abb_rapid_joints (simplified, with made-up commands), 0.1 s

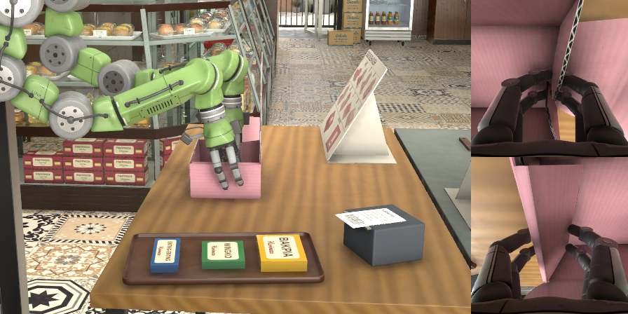R joints -15 -15 60 66 137 117 63, 537 -94 46, 28 1 -96, -2 100 0, 45, tips 18 -24 146, 18 37 146, -18 36 147, -18 -25 147. L joints -10 -7 63 49 48 -131 -33, 518 124 25, 1 0 -100, 0 100 0, 0, tips 19 12 148, 18 -2 139, -18 -6 139, -18 7 139. Torso joints 681. Base. Camera 651 -1790 571, -6 96 -27, 100 6 0
T_ROB_R: MoveAbsJ [-14.5,-14.7,59.6,66.2,137.2,117.2,63.3], v10, fine, tool0;
T_ROB_R: g_MoveTo 45.1;
T_ROB_R: Set_thumb [18.3,-24.4,146.5];
T_ROB_R: Set_index [18.4,36.7,146.4];
T_ROB_R: Set_middle [-18.4,35.9,146.7];
T_ROB_R: Set_ring [-18.4,-24.5,146.5];
T_ROB_L: MoveAbsJ [-9.6,-7.3,62.9,49.0,47.9,-131.2,-32.8], v10, fine, tool0;
T_ROB_L: g_MoveTo 0.0;
T_ROB_L: Set_thumb [18.8,12.5,147.8];
T_ROB_L: Set_index [18.4,-1.6,138.6];
T_ROB_L: Set_middle [-18.4,-6.3,138.9];
T_ROB_L: Set_ring [-18.4,7.4,139.4];
Set_torso [680.5];
Set_base [0.0,0.0,0.0];

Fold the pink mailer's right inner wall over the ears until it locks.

T_ROB_R: MoveAbsJ [-15.2,-21.0,54.7,77.1,142.5,102.0,71.5], v500, fine, tool0;
T_ROB_R: g_MoveTo 41.9;
T_ROB_R: Set_thumb [18.3,-19.4,146.5];
T_ROB_R: Set_index [18.4,37.0,146.4];
T_ROB_R: Set_middle [-18.4,30.9,146.7];
T_ROB_R: Set_ring [-18.4,-19.6,146.5];
T_ROB_L: MoveAbsJ [-9.7,-7.3,62.9,48.5,48.4,-131.4,-32.7], v40, fine, tool0;
T_ROB_L: Set_thumb [18.5,3.4,144.5];
T_ROB_L: Set_index [18.4,11.9,129.9];
T_ROB_L: Set_middle [-18.4,9.0,131.3];
T_ROB_L: Set_ring [-18.4,-9.4,131.3];
Set_base [0.0,-0.1,0.0];
